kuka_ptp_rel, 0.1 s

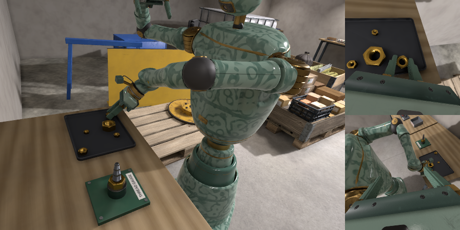R joints 77 71 -8 123 -78 113 -43, 302 -240 388, 13 77 -62, 98 -20 -4, 110. L joints 102 -10 -114 88 -155 74 76, 517 -152 28, 65 -24 -72, -37 -93 -2, 29. Torso joints 291. Camera 763 568 476, -53 -69 -50, -83 54 13

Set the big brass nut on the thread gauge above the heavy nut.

R: PTP_REL {A1 0.03, A2 -0.04, A3 -0.08, A4 -0.03, A5 -0.06, A6 0.01, A7 -0.01}
L: PTP_REL {A1 2.15, A2 1.21, A3 1.49, A4 1.61, A5 1.75, A6 0.82, A7 -1.40}
L: GRIP(0.5)
